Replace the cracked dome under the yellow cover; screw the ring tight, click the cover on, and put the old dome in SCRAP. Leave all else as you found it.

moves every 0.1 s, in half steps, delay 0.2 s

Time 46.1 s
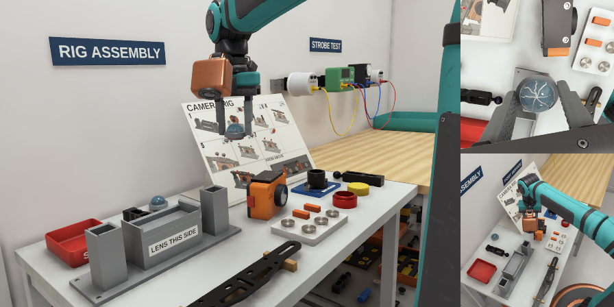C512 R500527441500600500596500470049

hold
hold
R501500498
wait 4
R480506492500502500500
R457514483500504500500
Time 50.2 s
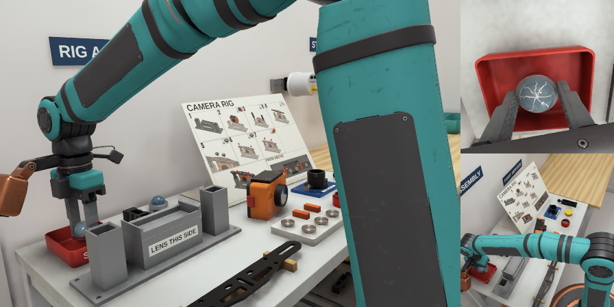C512 R422571414500600499583500444049

hold
hold
hold
R502500501500500500510
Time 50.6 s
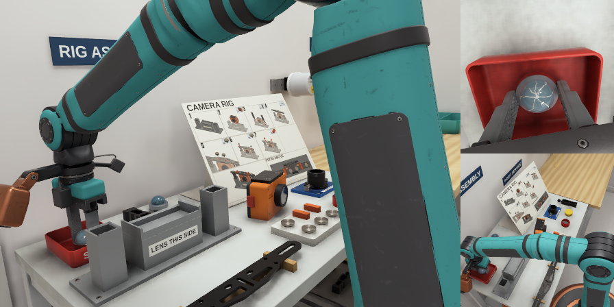C512 R422574414500600500583500444049

hold
hold
hold
R502494499
R502476499
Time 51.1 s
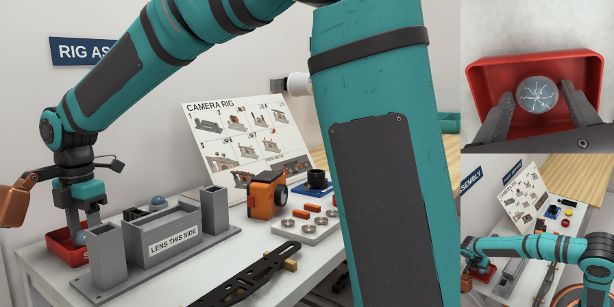C512 R422575414500600499583500444059

R504454499502500501500
R515440505505502497500
R531438514510504495540
R560450537511506491540
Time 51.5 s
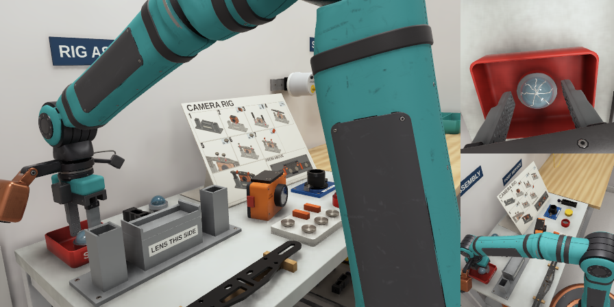C512 R423570414500600500583500444059

R582464562513508491540
R595478587514508489524
R597486602514510489500
R590492611511510493500
